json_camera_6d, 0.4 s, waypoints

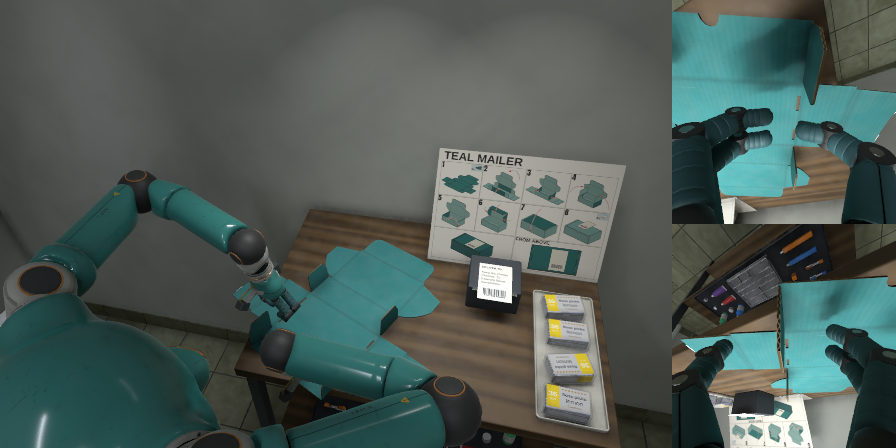R -10 314 1080, 36 41 83, -76 -39 52, 95, tips 0 -62 146, 12 50 147, -12 51 147. L -131 194 1185, 18 64 75, -76 -39 52, 20, tips 0 19 129, 12 -18 131, -12 -18 131. Base. Camera 1791, -6 -75 -65
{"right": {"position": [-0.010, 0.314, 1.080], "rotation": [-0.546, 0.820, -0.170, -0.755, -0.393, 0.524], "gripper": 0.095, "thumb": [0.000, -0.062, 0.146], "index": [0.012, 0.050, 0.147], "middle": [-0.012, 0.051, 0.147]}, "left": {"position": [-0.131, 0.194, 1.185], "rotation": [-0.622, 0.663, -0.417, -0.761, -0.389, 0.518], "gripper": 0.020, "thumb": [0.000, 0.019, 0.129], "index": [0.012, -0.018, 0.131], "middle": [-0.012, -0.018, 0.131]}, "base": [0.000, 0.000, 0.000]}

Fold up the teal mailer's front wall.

{"right": {"position": [-0.010, 0.314, 1.080], "rotation": [-0.543, 0.821, -0.178, -0.760, -0.390, 0.520], "gripper": 0.063, "thumb": [0.000, -0.046, 0.146], "index": [0.012, 0.031, 0.147], "middle": [-0.012, 0.032, 0.147]}, "left": {"position": [-0.098, 0.200, 1.194], "rotation": [-0.641, 0.574, -0.510, -0.761, -0.394, 0.515], "gripper": 0.021, "thumb": [0.000, 0.019, 0.130], "index": [0.012, -0.018, 0.131], "middle": [-0.012, -0.018, 0.131]}, "base": [0.000, 0.000, 0.000]}
